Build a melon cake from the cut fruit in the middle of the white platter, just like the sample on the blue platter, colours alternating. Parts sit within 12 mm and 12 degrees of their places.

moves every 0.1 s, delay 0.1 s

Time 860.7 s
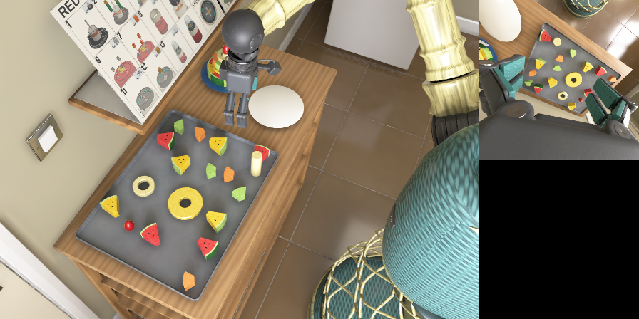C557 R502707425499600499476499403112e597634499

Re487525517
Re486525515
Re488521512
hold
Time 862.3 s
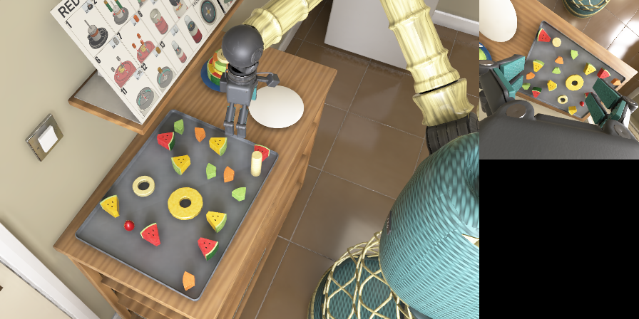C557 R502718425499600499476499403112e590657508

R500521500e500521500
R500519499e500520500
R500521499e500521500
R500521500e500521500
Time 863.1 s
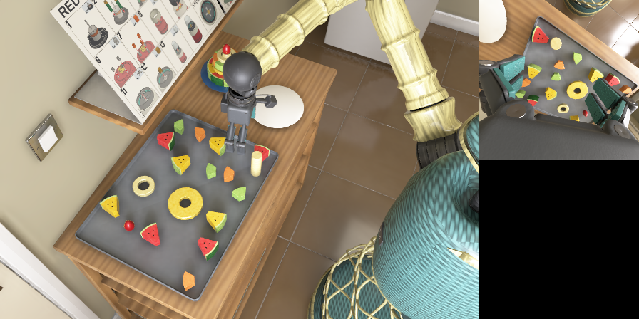C557 R502736425499600499476499403112e590675508

R500520500e500520500
R500520500e500520500
R500520500e500520500
R500519499e500520500
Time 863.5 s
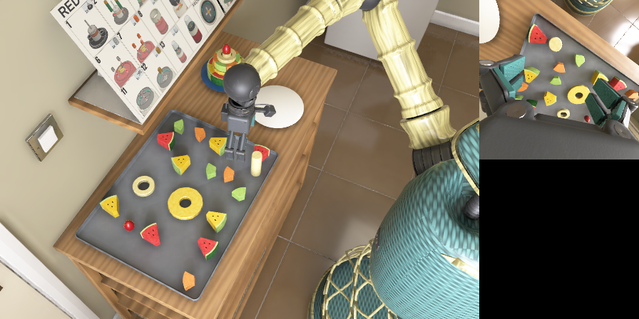C557 R502745425499600499476499403112e590684508

R500519499e500520500
R500519499e500520500
R500518500e500519500
R500514500e501518499
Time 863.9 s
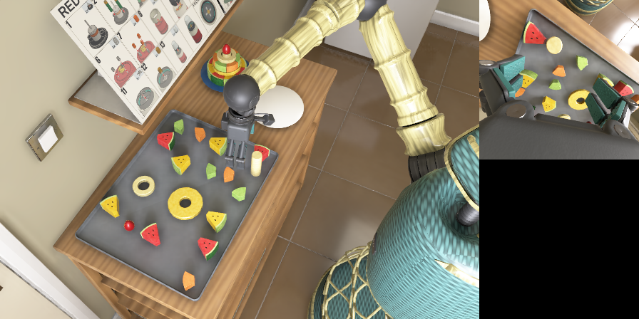C557 R502754425499600499476499403112e590692508

R500508500e501513499
Re500506499
R500500499
hold
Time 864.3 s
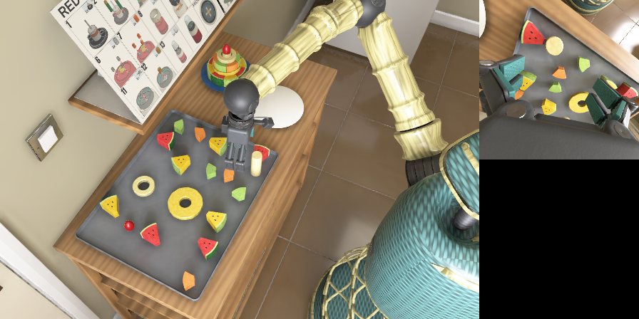C557 R502757425499600499476499403112e590698508

hold
hold
R499501496501501500460
R498502490501502500460
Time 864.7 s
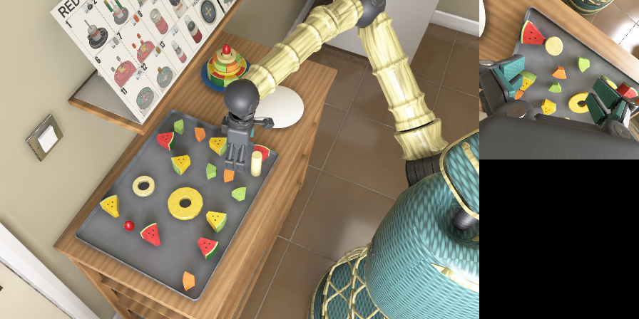C557 R502757425499600499476499403112e590698508

R496504481500503500460
R495506474500504500473e484494483
R493509465501506500500e478492476
R491511456500508500500e474489469
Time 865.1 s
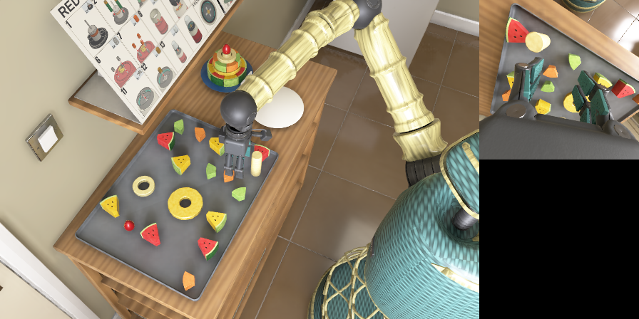C557 R500759416500600500470500405065e586695503

R490511452500510500500e473488465
R490511451500511500500e474489462
R490512454500510500500e476491463
R491512459499509501500e479493467
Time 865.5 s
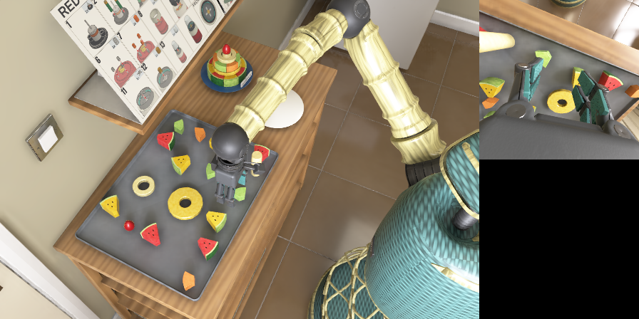C557 R495764395500600501456501410065e574690488

R493512468499508501500e484496475
R495511477499506501500e488498481
R497510486500504500500e492500489
R499508494500502500500
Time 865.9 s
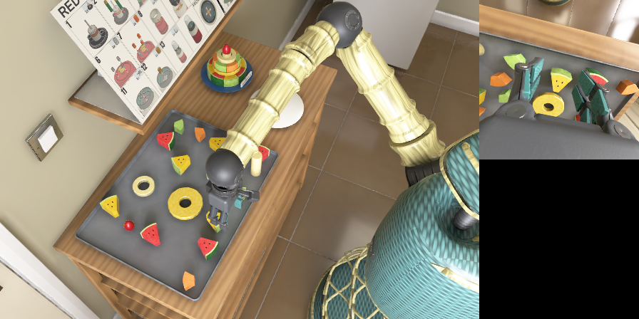C557 R492769382500600501447500415065e566688476

R500505498
hold
hold
hold
hold
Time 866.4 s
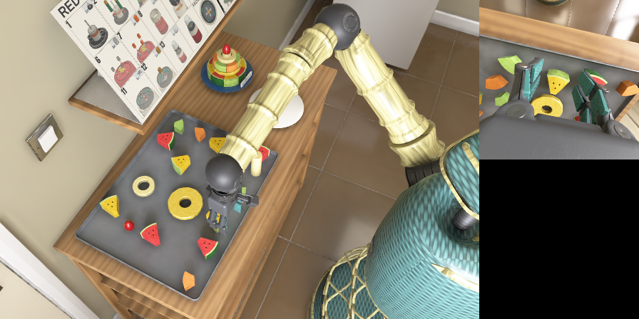C557 R491771381500600501446500416065e564688474

Re497505504
Re492515510
Re488522514
Re487524514
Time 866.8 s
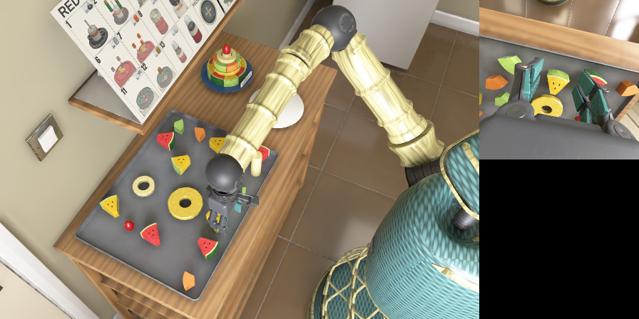C557 R492771381500600501446500416065e563691476

R500499501e487524514
R500500500e487525512
Re489521509
hold
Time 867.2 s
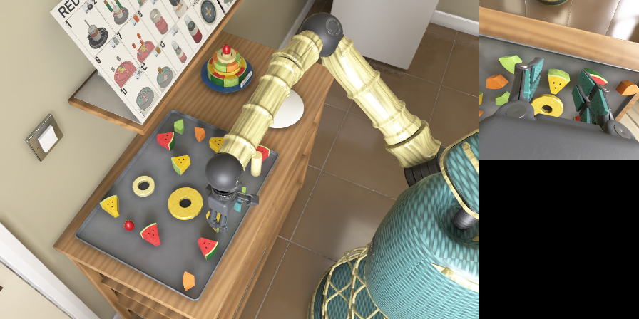C557 R491771382500600500446500416065e557701482

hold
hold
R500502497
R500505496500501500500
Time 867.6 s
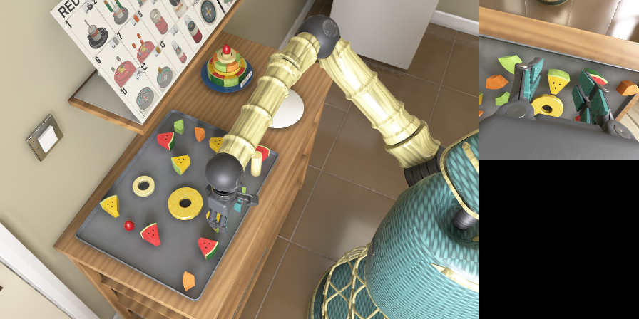C557 R491771382500600500446500416065e556704483

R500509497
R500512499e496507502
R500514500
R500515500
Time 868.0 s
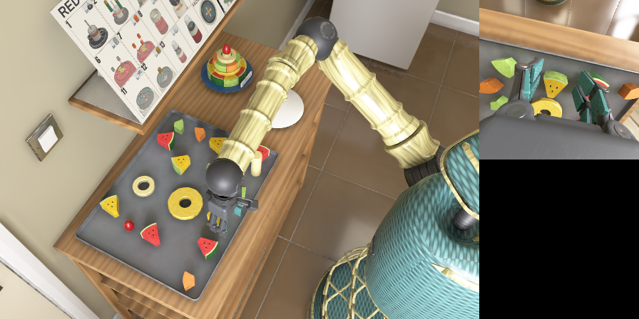C557 R491775380500600500445500416065e555705483

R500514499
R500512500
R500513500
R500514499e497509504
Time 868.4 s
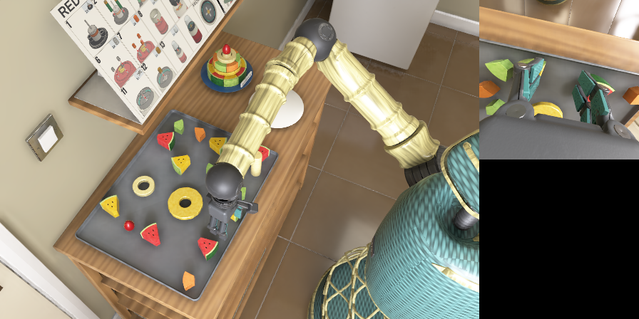C557 R492778381501600501445501416066e554706482

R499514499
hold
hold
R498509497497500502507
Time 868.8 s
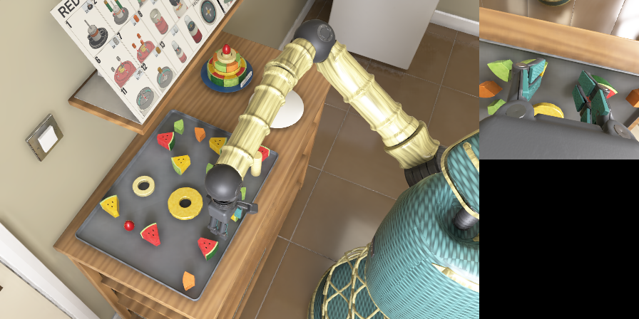C557 R492779381502600503445504416066e553707482

R498504497
R499496498
R500487499
R503477502499499501500e507494505
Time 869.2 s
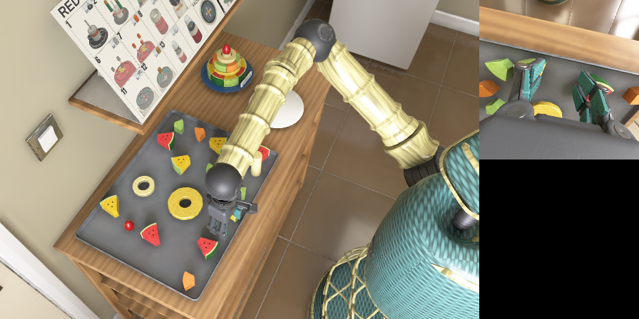C557 R491778380500600501445501416065e554706482

R506472504499497500500e509494507
R510479508499494500500e510495510
R515488511500492500500e511499514
R520499514500491500500e512504519
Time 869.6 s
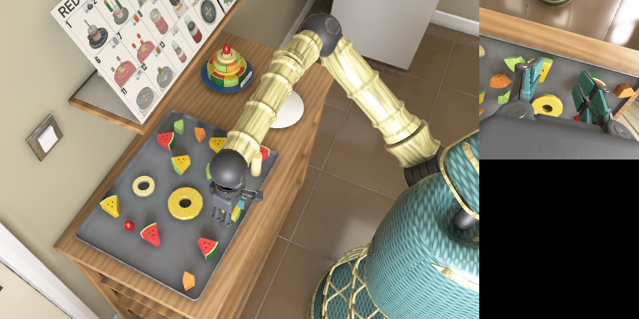C557 R495768383500600500451500413065e558704485

R523508517500490500500e513507522
R520512515500490499500e509508519
R515513510500492499500e505509514
R508511505501495499500e502507508
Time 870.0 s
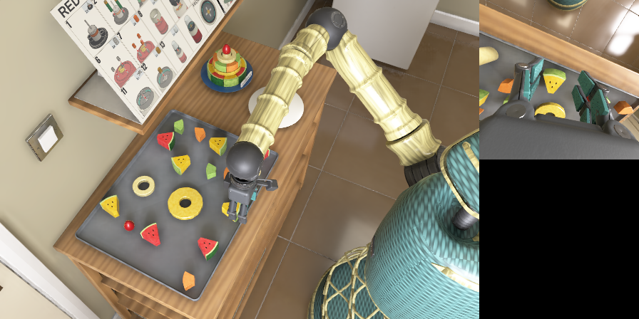C557 R504771389500600500464500407065e563706494

R504508503501497500500
hold
R501501500
R500500500
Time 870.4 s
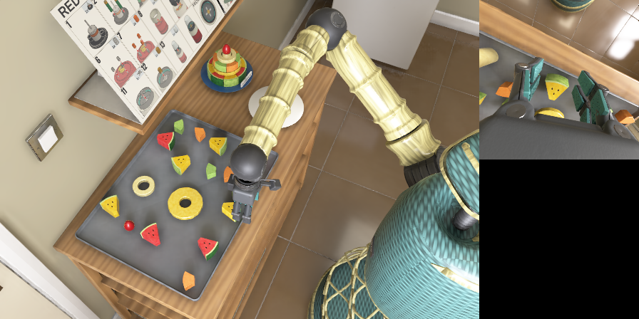C557 R505774390500600501468500405065e564708496

R500500499
hold
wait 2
R499503499499500500495
R498505498
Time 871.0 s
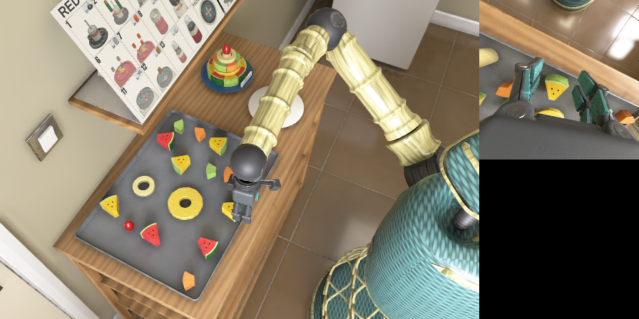C557 R505774390500600501468500405065e564708496

R498508498
R500509498
R500510499
R500510500
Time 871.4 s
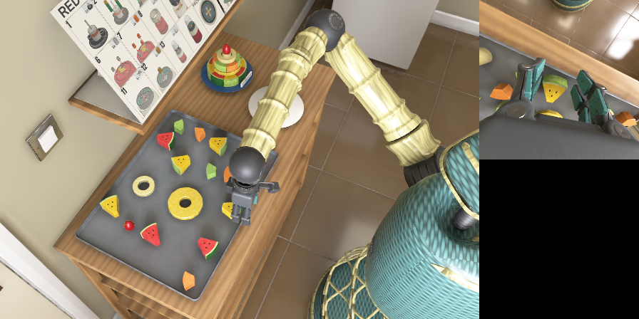C557 R505777389500600500468500405060e563709495

R500509500500500499500e496507502
R500507500
R500505500
R500503500
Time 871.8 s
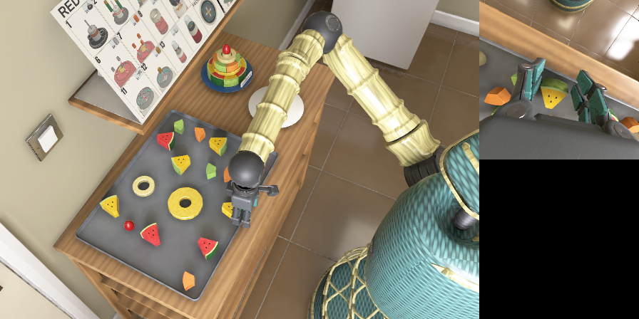C557 R505781389501600500468500405060e561711496

hold
hold
hold
hold
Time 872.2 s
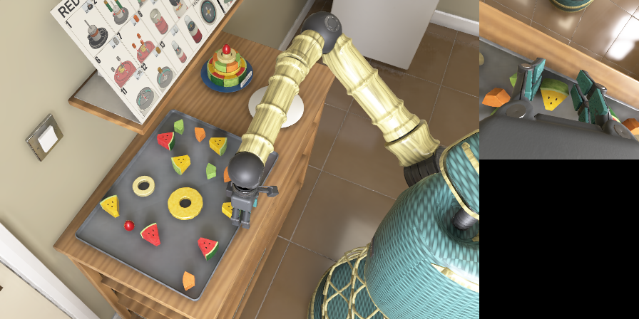C557 R505782390501600500468500405060e561712496

R500500499500500500488
hold
hold
hold
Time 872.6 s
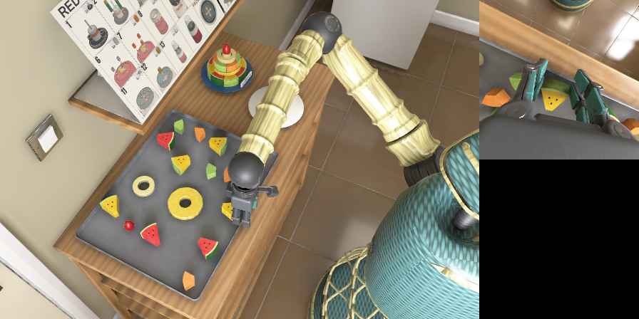C557 R505782389501600500468500405051e561711496

R501498500
R501494500
R500485501500500501500
R500476501500501501500e507491500
R502467504500503500500e510489502
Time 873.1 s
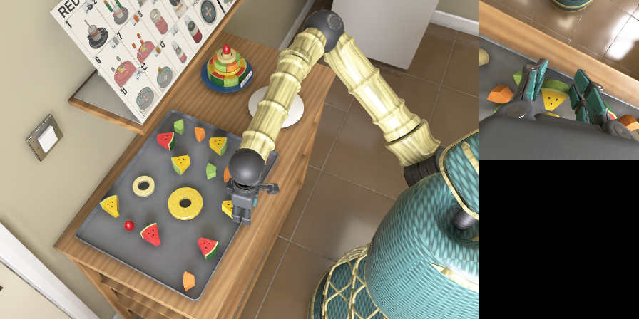C557 R505777390500600500467500405051e562710496

R504460509501505500500e516485504
R508456517501506500500e522484509
R511459525501508500500e527488515
R514467533500510500500e531493521
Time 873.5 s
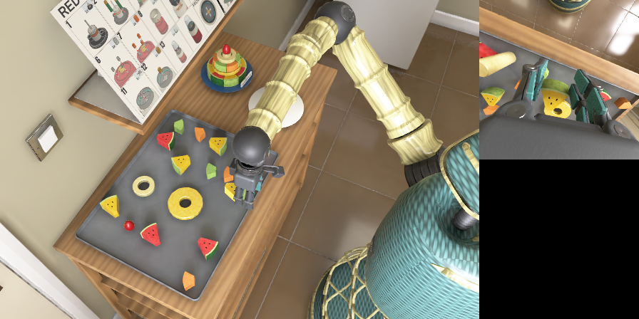C557 R507760395500600500460500408051e569704498

R517476540500511500500e535498527
R519484545500512500500e538503531
R520493548501514499500e538508532
R521500550501516499500e540512533
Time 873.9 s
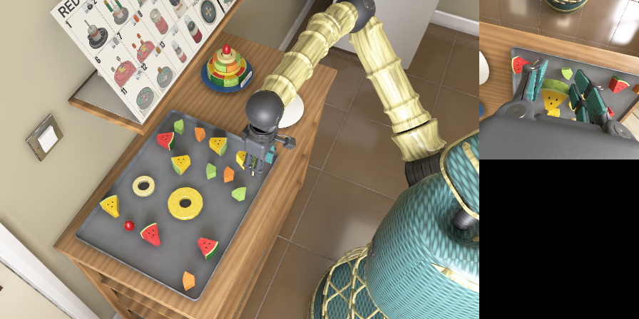C557 R515751413499600499445499417051e585703509

R521505550501518500500e541515533
R521508549500518500500e541517531
R520511549500518499500e541520529
R520512549501517499500e540524528
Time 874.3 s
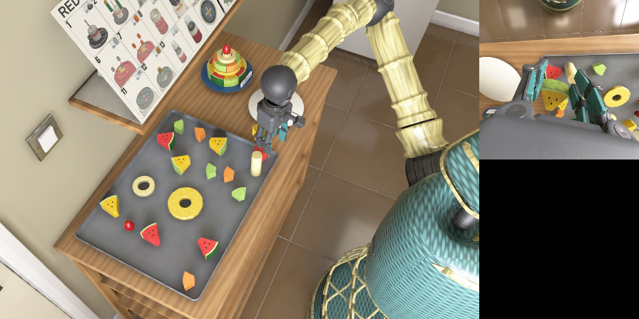C557 R525753435499600499425499434051e603710523

R520513549501516500500e539527526
R520515548501514500500e539528524
R520519547501513500500e538531522
R517522542501511499500e534532520
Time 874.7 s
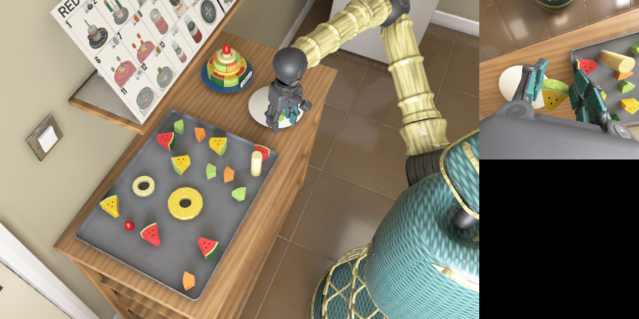C557 R534759456499600499412499453051e621721534

R515526535501509499500
R511527526501508500500
R507525517501506500500
R503520509501504500500
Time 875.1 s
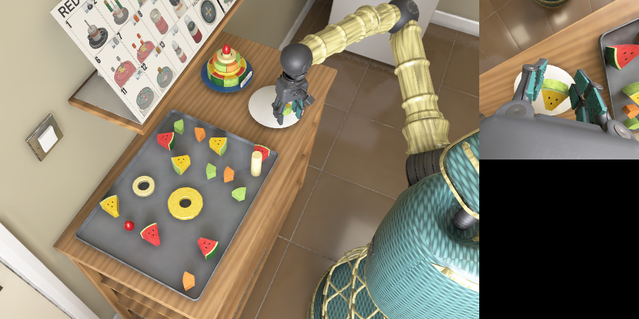C557 R540770470499600500406499465051e634734541

R501514503500503500500
R501507501
R501502500
R500500499
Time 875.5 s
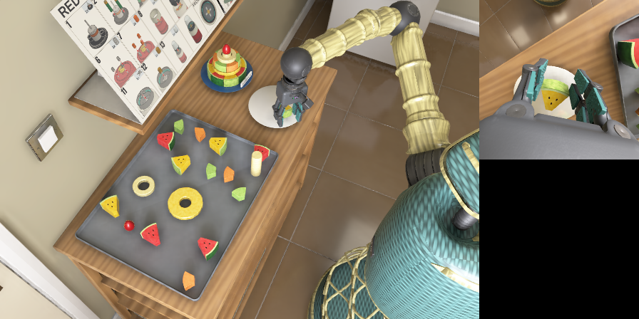C557 R541775472499600500405499468051e637738542

hold
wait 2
R500500499
R500502500501499500500
R499504501
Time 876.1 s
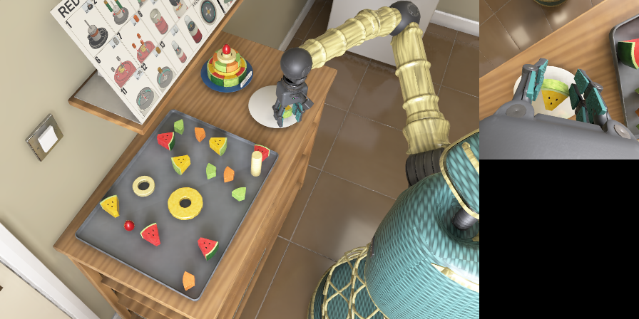C557 R541775472499600500405499468051e637738542

R499505501500499499500
R500505500
R500504499
R500504499
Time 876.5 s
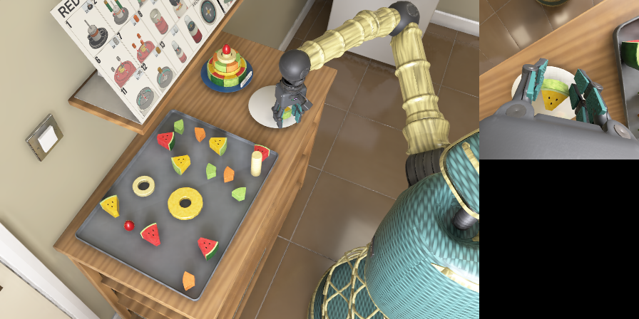C557 R540777472500600500406500467051e637739542

R500504499
R500505500
R500505500
R500504499
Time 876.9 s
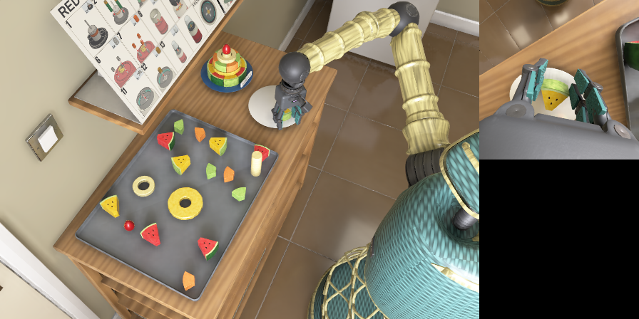C557 R540779472500600500406500467051e637739542

R500499499
hold
hold
hold
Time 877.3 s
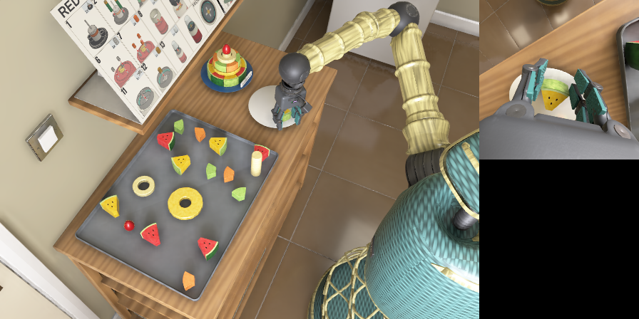C557 R540780472500600500406500467051e637739542

hold
hold
R500500500500500500514
hold
hold
